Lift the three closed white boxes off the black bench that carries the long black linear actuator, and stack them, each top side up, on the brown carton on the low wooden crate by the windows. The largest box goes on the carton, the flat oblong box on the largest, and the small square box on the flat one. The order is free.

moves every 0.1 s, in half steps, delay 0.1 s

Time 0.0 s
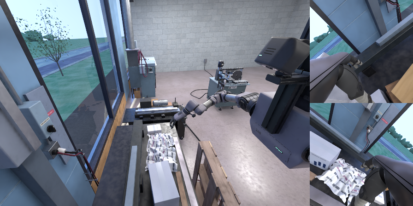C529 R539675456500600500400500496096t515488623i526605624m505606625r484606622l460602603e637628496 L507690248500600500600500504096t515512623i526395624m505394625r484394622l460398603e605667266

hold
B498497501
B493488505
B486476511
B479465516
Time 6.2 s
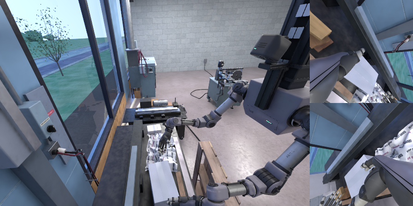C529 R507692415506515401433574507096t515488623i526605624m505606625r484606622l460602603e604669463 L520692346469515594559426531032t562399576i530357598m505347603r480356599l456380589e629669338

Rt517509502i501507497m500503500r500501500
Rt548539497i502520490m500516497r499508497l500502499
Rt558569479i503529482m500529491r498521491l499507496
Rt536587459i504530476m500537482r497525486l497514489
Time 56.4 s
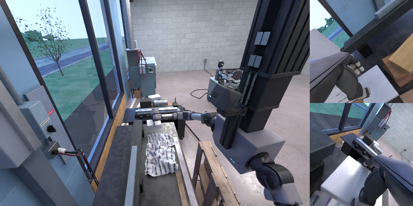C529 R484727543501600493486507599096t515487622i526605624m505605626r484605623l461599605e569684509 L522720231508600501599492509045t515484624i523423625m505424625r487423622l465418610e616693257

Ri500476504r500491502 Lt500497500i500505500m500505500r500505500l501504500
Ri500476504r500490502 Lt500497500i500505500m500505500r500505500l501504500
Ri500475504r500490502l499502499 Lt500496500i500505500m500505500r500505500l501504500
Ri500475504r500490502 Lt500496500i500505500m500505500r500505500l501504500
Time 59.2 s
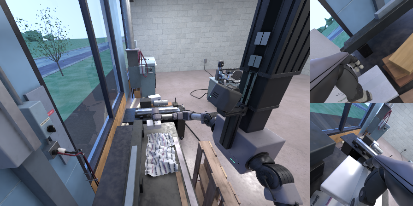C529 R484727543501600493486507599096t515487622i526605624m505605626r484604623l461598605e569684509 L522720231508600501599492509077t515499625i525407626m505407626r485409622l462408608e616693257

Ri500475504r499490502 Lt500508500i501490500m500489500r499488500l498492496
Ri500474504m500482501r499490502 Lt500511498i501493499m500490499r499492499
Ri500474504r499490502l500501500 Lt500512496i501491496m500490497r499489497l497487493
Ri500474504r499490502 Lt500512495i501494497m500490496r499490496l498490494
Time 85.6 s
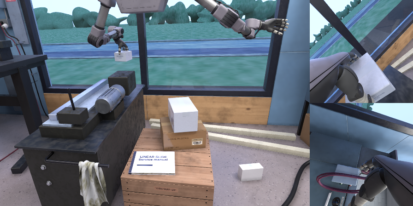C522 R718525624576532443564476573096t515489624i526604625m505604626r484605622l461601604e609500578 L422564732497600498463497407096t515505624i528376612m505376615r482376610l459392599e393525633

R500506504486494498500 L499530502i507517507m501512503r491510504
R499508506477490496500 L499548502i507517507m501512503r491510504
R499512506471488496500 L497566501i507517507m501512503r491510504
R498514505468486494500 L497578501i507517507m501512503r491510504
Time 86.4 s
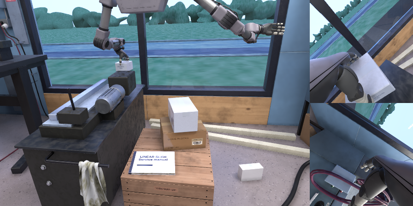C522 R718529626586506450550503586096t515489624i526604625m505604626r484605622l461601604e607502578 L421593732498600497463497407096t515505624i528376612m505376615r482376610l459392599e406531632

R493524510466484498500 L497590501i507517507m501512503r490510504
R492526507464484497500 L497590501i508517507m501512503r490510504
R492528507464486497500 L499586502i507517507m501512503r490510504
R490532507466486498500 L498576504i507517507m501512503r490510504
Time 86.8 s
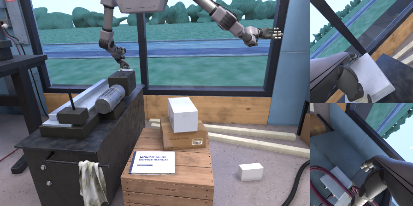C522 R717533628591492460541525588096t515489624i526604625m505604626r484605622l461601604e606504578 L421613732498600497463497407096t515505624i528376612m505376615r482376610l459392599e414532639

R490532508468486499500 L498562504i507517507m501512503r490510504
R489534506467486500500 L498550504i507517507m501512503r490510504
R489534506465486500500 L499536502i507517508m501512504r490510504
R489538504465486500500 L498522504i507517508m501512504r490510504
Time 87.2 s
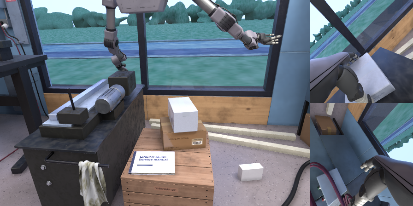C522 R715540630594482472533546582096t515489624i526604625m505604626r484605622l461601604e604505578 L421627732498600498463497407096t515505624i528376612m505376615r482376610l459392599e419530647

R488540503465486500500 L498514504i507517507m501512503r490510504
R486540502465484500500 L497512503i507517507m501512503r490510504
R485542500464484501500 L499506502i507517507m501512503r490510504
R486542498466486502500 L498504499i507517507m501511503r490509504
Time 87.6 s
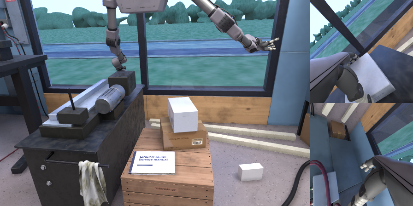C522 R712548631596476489525567570096t515489624i526604625m505604626r484605622l461601604e603506577 L421631732498600498463497407096t515506624i528376612m505376615r482377610l459392599e420529651

R486542498469486501500 Li507517507m501511503r490509504
R486540498471486502500 Li507517507m501511503r490509504
R488532497475490502500 Li507517507m501511503r490509504
R492524499482494501500 Li507517507m501511503r490509504
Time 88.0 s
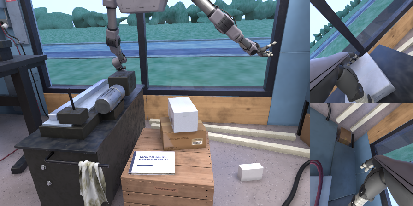C522 R709557631597476504518582555096t515489624i526604625m505604626r484605622l461601604e602508577 L421631732497600498463497407096t515506624i528377612m505376615r482377610l459392599e421529651

R496512500491496500500 Li507517507m501511503r490509504
Li507517507m501511503r490509504
Li507517507m501511503r490509504
Li507517507m501511503r490509504
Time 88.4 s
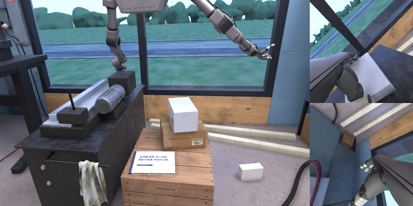C522 R708559631597477508516585551096t515489624i526604625m505604626r484605622l461601604e602508577 L421631732497600498463497407096t515506624i528377612m505377615r482377610l459392599e421529651

Li507517507m501511503r490509504
Li507517507m501511503r490509504
L499494502i507517507m501511503r489509504
Li507517507m501511503r489509504
L499496502i507517508m501511504r489510504
Li507517508m501512504r489510504
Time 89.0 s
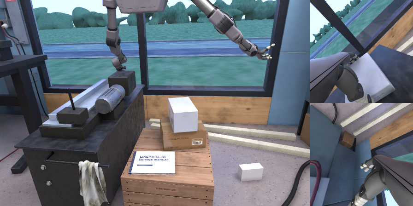C522 R708559631597477508516585551096t515489624i526604625m505604626r484605622l461601604e602508577 L421631732497600498463497407096t515505624i528376612m505376615r482376610l459392599e420530651

Lt502457498i507517507m501512503r489510504
L499494502i507517507m501512503r489510504
Li507517507m501512503r489510504
L499496502i507517507m501512503r489510504
Li507517507m501512503r489510504
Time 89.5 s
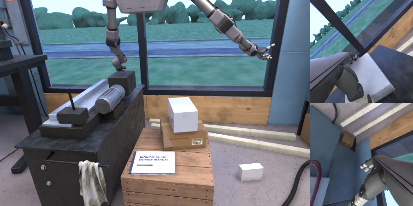C522 R708559631597477508516585551096t515489624i526604625m505604626r484605622l461601604e602508577 L421631732497600498463497407096t515505624i528376612m505376615r482376610l459392599e420530650

L500500504500500500500t501470501i505512506m501508503r493507503
Lt500491501i502503502m500502501r498502501
L499498502t500500499i500499500m500499500r500499500
Lt500501500i500499499m500499499r500499499l500499499
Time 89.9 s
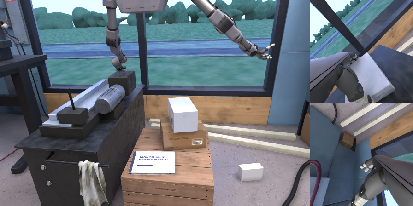C522 R708559631597477508516585551096t515489624i526604625m505604626r484605622l461601604e602508577 L421631733498600498463497407096t515507623i528375612m505375615r482376610l459392599e420529651

Lr500499499l500498499
Lt500499500i500499498m500499498r500499498
Lt500502499i500497497m500497497r500496497l499497497
Lt500513495i501493494m500494494r499493494l499494494
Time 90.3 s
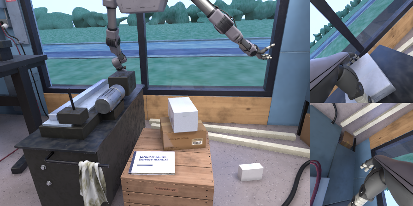C522 R708559631597477508516585551096t515489624i526604625m505604626r484605622l461601604e602508577 L421630733497600498463497407096t515509623i528374610m505374613r482374607l459390598e420530650

Lt500522491m500492492r499494494l498490491
Lt500522487m500495494l498491491
Lt500514490r500498498l499494493
Lm500501500
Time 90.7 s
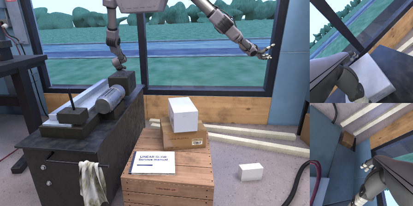C522 R708559631597477508516585551096t515489624i526604625m505604626r484605622l461601604e602508577 L421630733497600498463497407096t515533611i529368605m505367605r481368602l456381589e420530650

R500502500 L500498500t500503497m500502502
R498508499494498499500 L501488503m500503503
R495516496487494501500 L501474503m500503503r500501501
R488528492479490502500 L501456503i500501501r500502502
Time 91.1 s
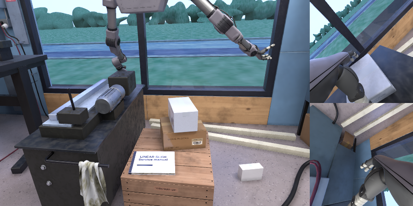C522 R708561631597477511515587547096t515489624i526604625m505604626r484605622l461601604e602508577 L421628733497600498463497407096t515536608i529368605m505370608r481367602l456380589e419530648

R485540489472488503500 L499440502i500502502r500502503
R482548487468486503500 L497420501502498501500i500503502r500502503
R480550487466486502500 L496402505503498499500i500503502r500502502
R480552482463484503500 L492396512502498496500i500502502r500502501
